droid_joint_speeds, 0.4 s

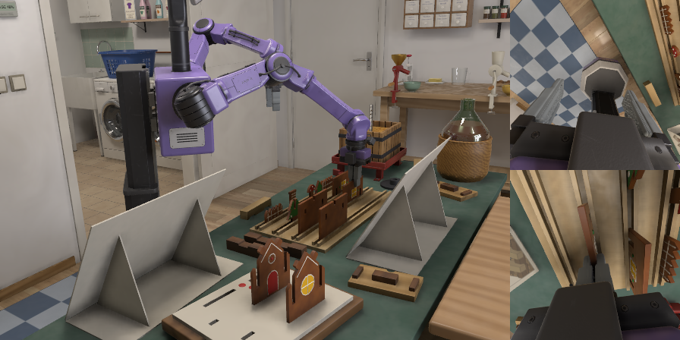R joints 115 -20 -12 66 39 -59 154, 624 -177 81, 0 0 -100, -65 76 0, 8. L joints 154 46 41 122 -28 -87 77, 423 164 310, 0 -1 -100, -1 -100 1, 94. Torso joints 704. Camera -14 -1664 625, 18 94 -29, 98 -20 -4

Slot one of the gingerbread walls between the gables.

[0.15, -0.01, 0.03, 0.08, 0.02, -0.08, 0.02, 0.92, 0.01, 0.01, 0.00, 0.01, 0.00, 0.00, 0.00, 0.00, 0.000]
